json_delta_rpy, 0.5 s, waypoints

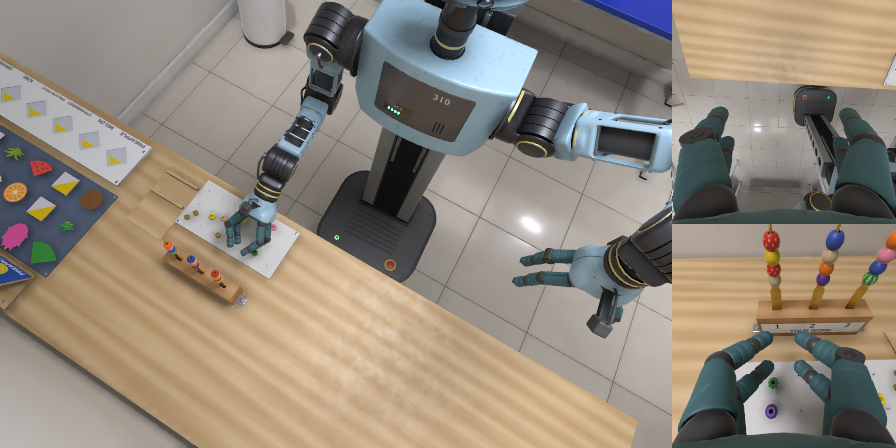R 494 -240 83, 82 -5 -57, -6 -100 0, 22, tips 19 -19 131, 19 19 131, -19 19 131, -19 -19 131. L 404 342 456, 0 0 -100, 0 -100 0, 112, tips 19 66 131, 19 -66 131, -19 -66 131, -19 66 131. Base. Camera 716 68 1078, -36 -12 -93, -47 88 6

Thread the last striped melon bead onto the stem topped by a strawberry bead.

{"right": {"position": {"x": -9.2, "y": 19.2, "z": -56.7}, "rotation": {"roll": 0.1, "pitch": -2.1, "yaw": 3.7}, "thumb": {"thumb_x": 0.0, "thumb_y": 0.1, "thumb_z": 0.0}, "index": {"index_x": 0.0, "index_y": -0.1, "index_z": 0.1}, "middle": {"middle_x": 0.0, "middle_y": 0.8, "middle_z": -0.1}, "ring": {"ring_x": 0.0, "ring_y": 0.6, "ring_z": 0.0}}, "left": {"position": {"x": 0.6, "y": -0.1, "z": -0.2}, "rotation": {"roll": -0.1, "pitch": 0.0, "yaw": 0.0}}, "base": {"forward": -0.1, "left": 0.0, "turn_left": 0.0}}
